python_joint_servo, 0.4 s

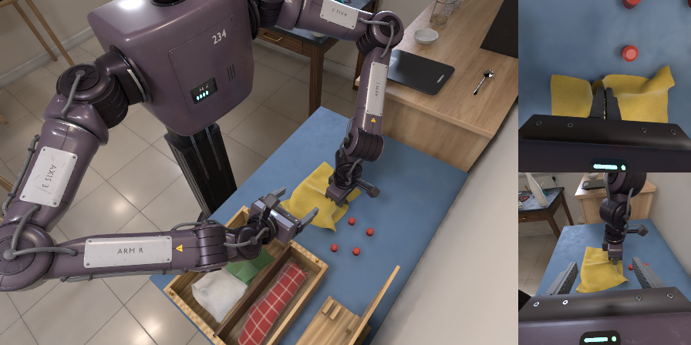R joints 75 56 -110 113 -15 25 51, 380 0 224, -9 90 -42, 99 10 0, 89. L joints 64 42 -104 95 -60 -22 -40, 397 181 17, 0 0 -100, 0 -100 0, 2. Torso joints 821. Base. Camera 651 -292 901, -48 34 -80, 69 72 -10
right.servo_j([1.317, 0.976, -1.917, 1.977, -0.256, 0.439, 0.885])
right.gripper.move(0.089)
left.servo_j([1.121, 0.730, -1.807, 1.666, -1.052, -0.384, -0.692])
left.gripper.move(0.002)
torso.move(0.821)
base.move(0.000, 0.000, 0.000)

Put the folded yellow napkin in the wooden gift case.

left.servo_j([1.175, 0.784, -1.770, 1.787, -1.149, -0.370, -0.625])
left.gripper.move(0.000)
